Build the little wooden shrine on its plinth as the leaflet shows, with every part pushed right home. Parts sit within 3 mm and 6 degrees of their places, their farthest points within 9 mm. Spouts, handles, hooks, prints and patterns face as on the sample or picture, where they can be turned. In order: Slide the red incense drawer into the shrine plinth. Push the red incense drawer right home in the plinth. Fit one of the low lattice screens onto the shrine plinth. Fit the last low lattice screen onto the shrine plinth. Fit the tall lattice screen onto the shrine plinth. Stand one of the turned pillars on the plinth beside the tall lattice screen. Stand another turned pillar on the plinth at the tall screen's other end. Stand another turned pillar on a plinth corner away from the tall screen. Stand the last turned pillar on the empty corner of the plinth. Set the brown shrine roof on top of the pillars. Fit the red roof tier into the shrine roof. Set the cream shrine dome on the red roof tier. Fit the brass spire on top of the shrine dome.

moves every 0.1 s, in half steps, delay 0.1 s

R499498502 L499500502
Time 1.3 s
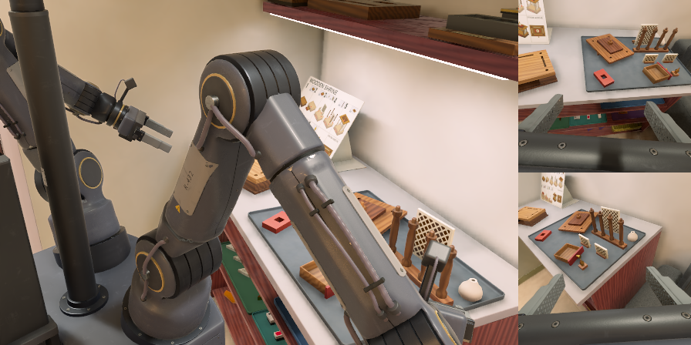C525 R554613381532545583593504463110e495537377 L441611529585552511515496401110e366533466

B502502500
B506508501
B512516501
B518524501
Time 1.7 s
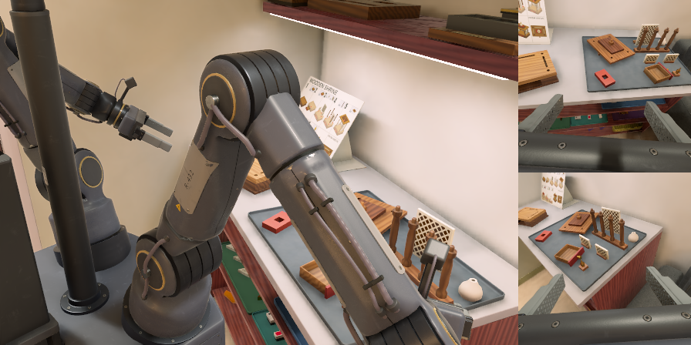C525 R554613383531545584593504463110e495537379 L441611531584552511515496401110e366533468

R498498506 L498502506 B524530502
B529537503
B533541503
B536546503
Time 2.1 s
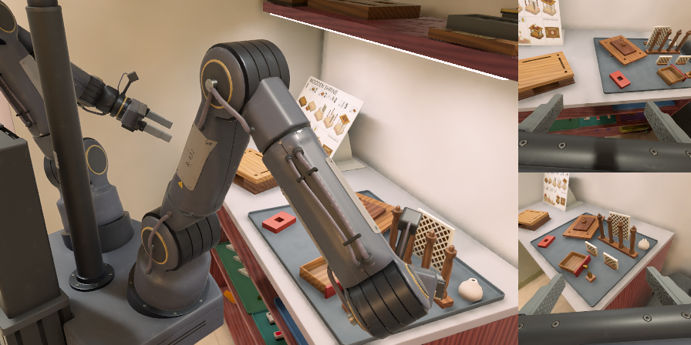C525 R551613403531545584593504464110e493537396 L438611550584552512516496401110e364533484

B539549503
B542553504
B542553504
B542554504
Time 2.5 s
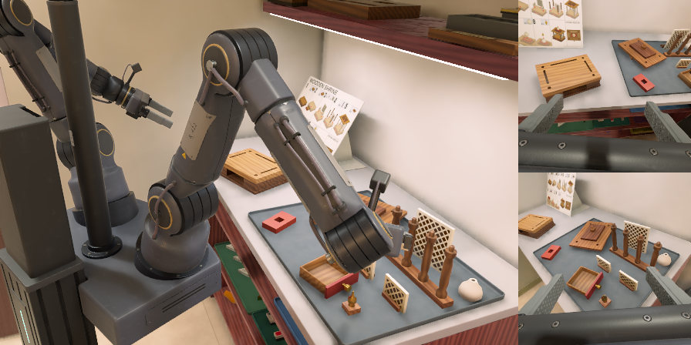C525 R549613432530545584593504465110e490537424 L433611578584552513517496402110e360533510

B541552503
B538549503
B537547503
B533542503
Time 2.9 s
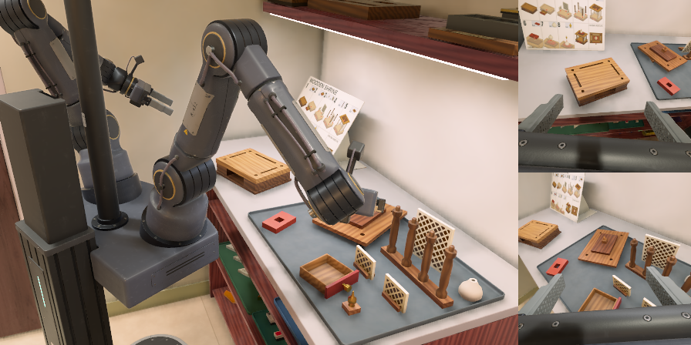C525 R545613462529545584594504466110e487537453 L428611607584552513518496402110e355533538

B528536503
B524531502
B518523501
B512515501
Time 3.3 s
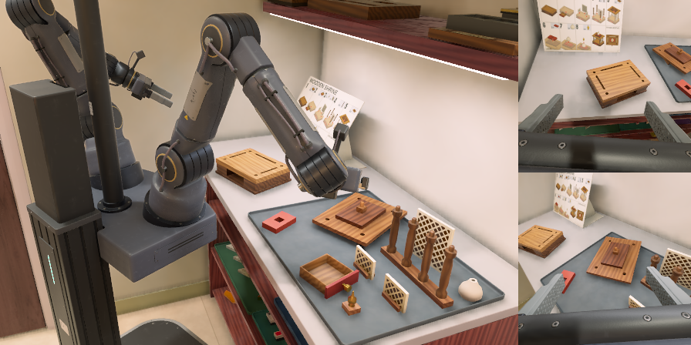C525 R542613482529546584594504466110e484537474 L425611626584552514519496402110e352533559

B506508501
hold
hold
hold
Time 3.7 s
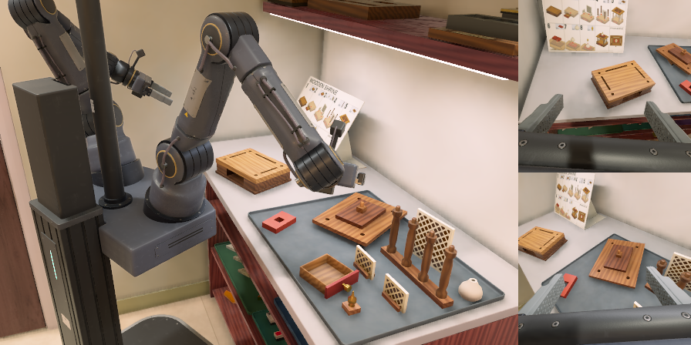C525 R542613486528545584594504466110e483537480 L424611630584552514519496402110e351533564

hold
hold
R500496503497498500500 L499496504500500503500
R502494504493494502500 L503496510499502507500
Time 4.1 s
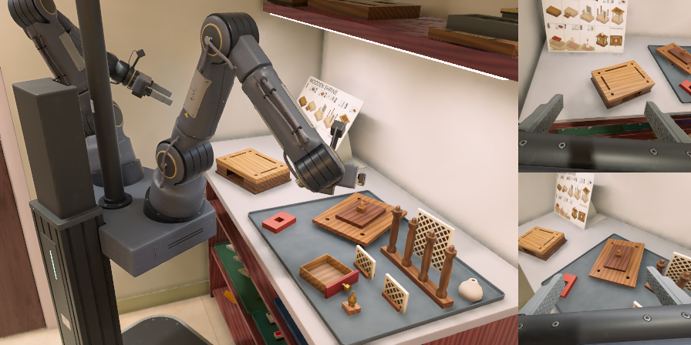C525 R542613486528545585594504466110e483537480 L424611629584552514519496402110e351533564

R505500509488488503500 L508510522499506514500
R509510515482480503500 L514530537497508523460
R510522516478476505500 L524544550497510526460
R512528514478474505460 L535548561500510526460
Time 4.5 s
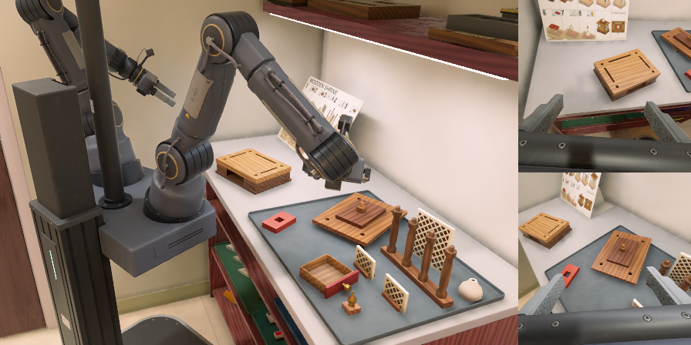C525 R544614488517555582597503477110e483537481 L426615636577564509515497401110e353531571

R511532512478472503460 L549550573501512524500
R511538509479470501460 L562548583503512522500
R509540507480468499500 L571542587505512519460
R509542505483468499460 L575536585506510518460
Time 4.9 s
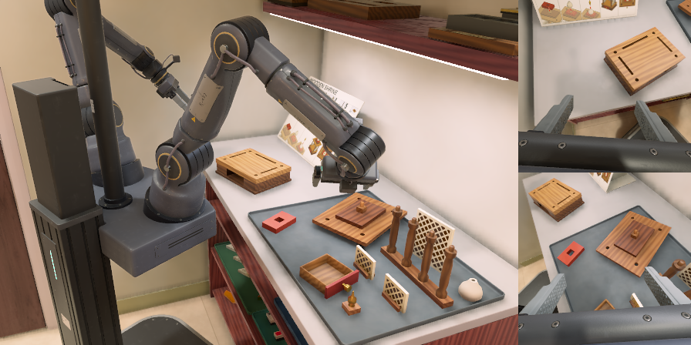C525 R546622490499568573600503499099e488540479 L438626652565576503506500400076e359533598

R507544498486466499460 L567534574507510521460
R507544495487464497460 L549530557505510522460
R503542492491464495467 L530526536503508515460
R502540491492464497500 L513522518501504508500
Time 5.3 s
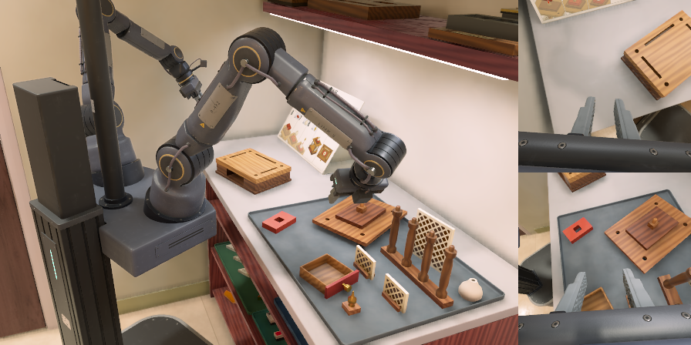C525 R548632490482576563597503525041e497545478 L452633667553585501497503400018e373540619

R500538490494464498500 L502510507502500504500
R502538488495462496500
R501534486497464498500
R498530486497464498500
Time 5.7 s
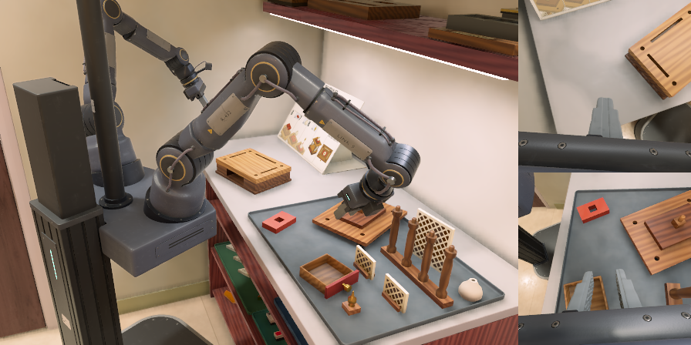C525 R549641488467578553586502550030e505551477 L453635668550587502496504400000e376541622

R497530485497462498500
R497528485497464498500
R497524485500464497500
R497522485500464497500
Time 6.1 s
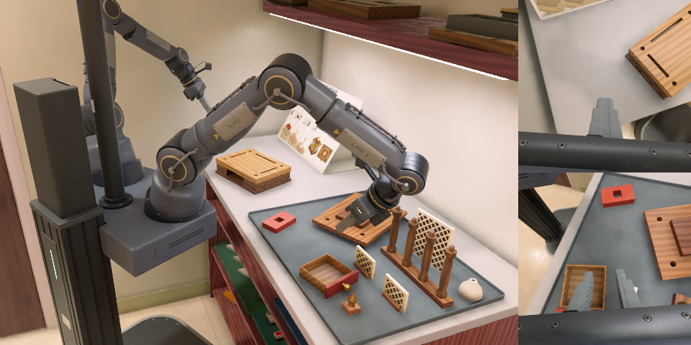C525 R549648484455580540569502572030e511557477 L453635668550587502496504400000e376541622

R498520483498464496500
R498518483498462496500
R498518483498462496500
R498518483498464496500e510512500
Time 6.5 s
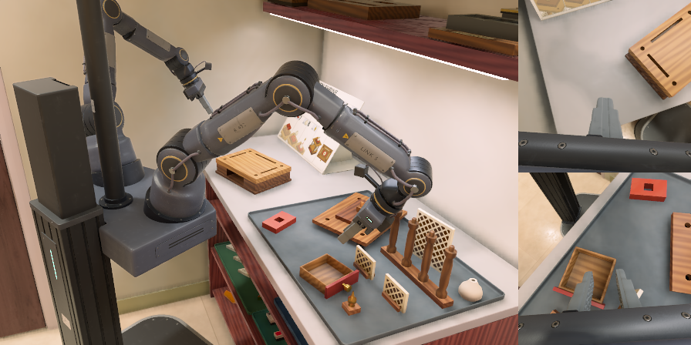C525 R549652481448581526546501589030e515561478 L453635668550586502496504400000e376541622

R498514483498464496500
R498512483498462496500
R498512486499462494500
R498512486499462494500
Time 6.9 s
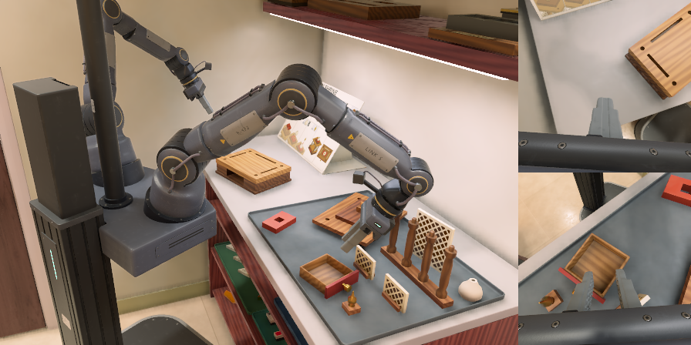C525 R549656477445583510519501598030e517563479 L453635668550587502496504400000e376541622

R500508484499464494500
R501508486499464494500
R502508488501464493500
R502506488501464493500
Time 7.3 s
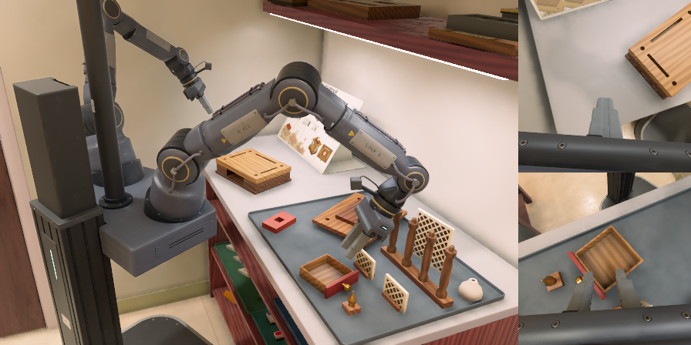C525 R550658474448585495492501600030e517562480 L453635668550587502496504400000e376541622

R500504487502464491500
R502504488503464492500
R502506488503462492500
R503508490503464492500
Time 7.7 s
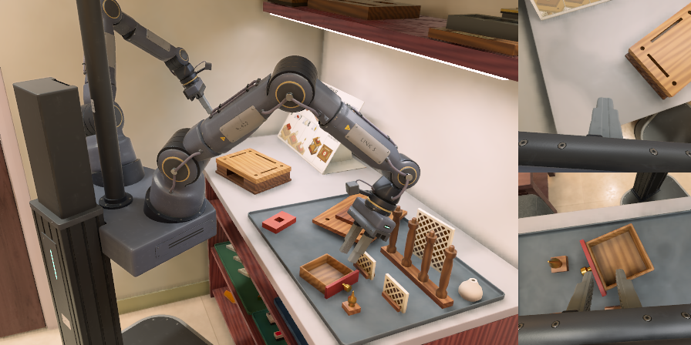C525 R551660472456588483464500593030e515560481 L453635668550587502496504400000e376541622

R502508491503466492500
R502508491503468492500
R502508494502478494500
R500508497501488498500
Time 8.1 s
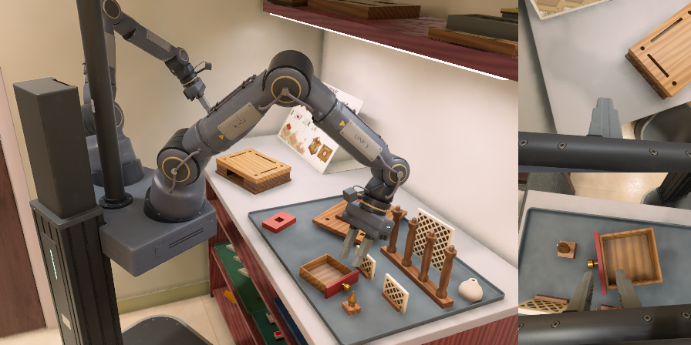C525 R552662470466591476442500582030e513557481 L453635668550587502496504400000e376541622

R498504499500494500500
hold
R498498499501500498500
hold
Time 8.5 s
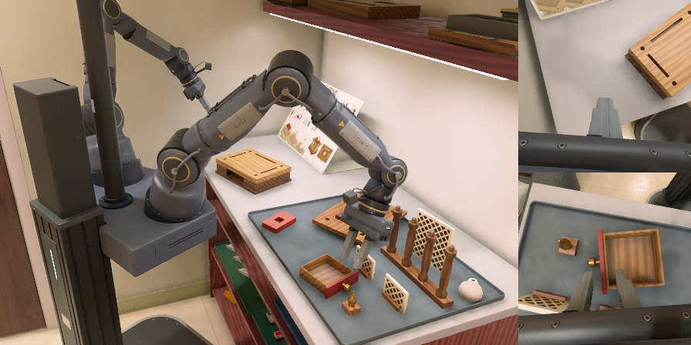C525 R552663470468591475439500579030e513557481 L453635668550587502496504400000e376541622

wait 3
R496498499 L496500499
hold
L496498499
hold
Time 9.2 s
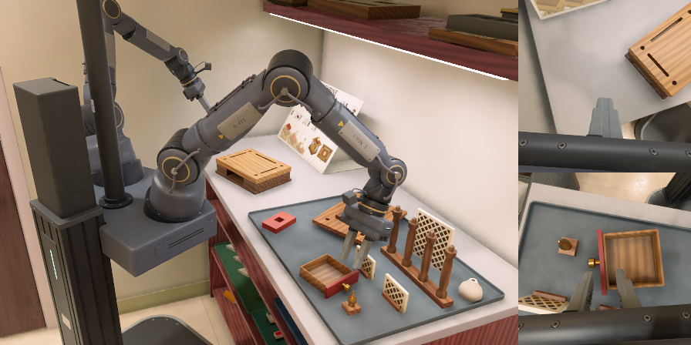C525 R552663470468591475439500579030e512557481 L453635668550586502496504400000e376541622

hold
hold
R498510499
R500522500
R500534500
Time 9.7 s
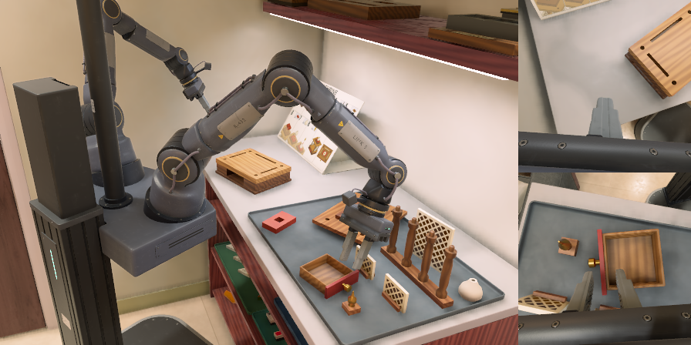C525 R552664470468591475439500579030e513557481 L453635668550586502496504400000e376541622

R501540498e519528492
R498536499
R498526499500500500500
R497512500
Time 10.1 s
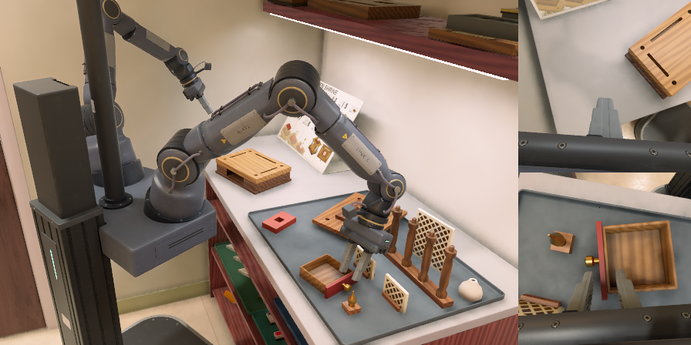C525 R552672469468591475439500579030e516562480 L453635668550587502496504400000e376541622

hold
hold
R498498499500500500470
hold
hold
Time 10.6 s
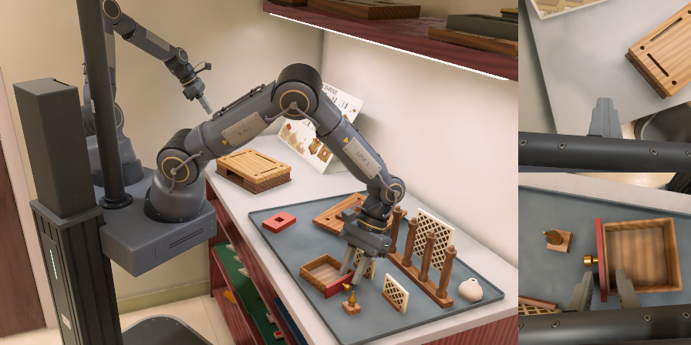C525 R552674469467591475439500579030e517563480 L453635668550586502496504400000e376541622

hold
hold
hold
hold
